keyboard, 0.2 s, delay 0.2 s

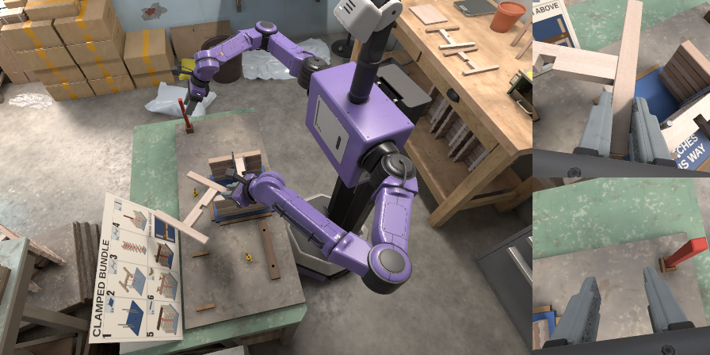R -322 801 874, -50 86 -11, -21 1 98, 46. L -138 814 492, -64 68 36, 49 0 87, 21. Base. Camera 1042, -2 83 56, 100 2 0

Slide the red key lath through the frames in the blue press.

R> a18 f1 w21 k1 j4 L> d12 r8 w44 q9 x21
